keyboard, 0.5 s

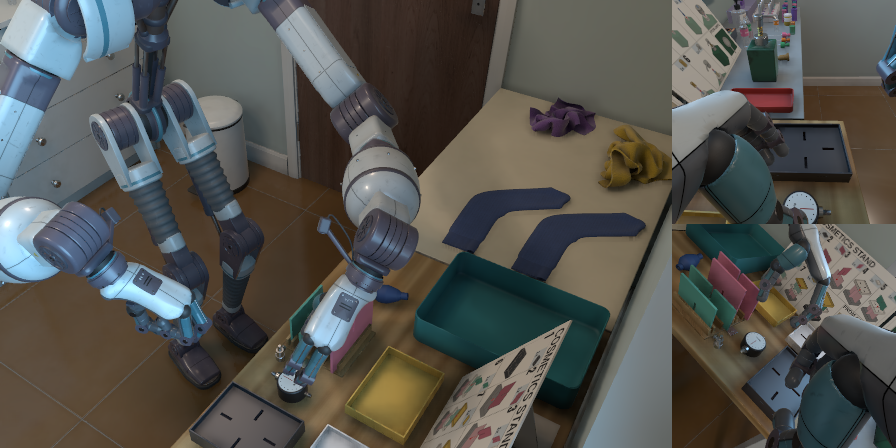R -280 873 719, -1 100 0, 97 1 -24, 15, tips 24 34 133, 26 83 135, 8 54 93. L -62 910 723, -43 89 17, 24 -6 97, 65, tips 22 -15 153, 30 -101 155, 6 -101 154. Camera 1769, 0 65 76, 100 0 0

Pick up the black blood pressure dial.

L> a16 f54 w7 k1 e1 l1
